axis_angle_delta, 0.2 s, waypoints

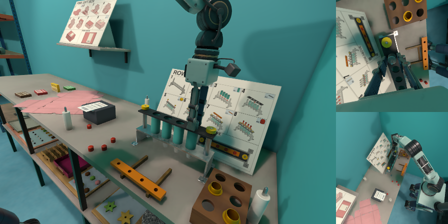R 495 -308 967, 0 0 -100, -100 2 0, 35. Base. Camera 89 -453 1165, 79 48 -39, 54 -83 8

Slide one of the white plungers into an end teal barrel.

position: 0.0 0.0 0.1; rotation: 0.06 -1.00 0.01 0.2; gripper: 3.8
base: 0.0 0.0 0.0
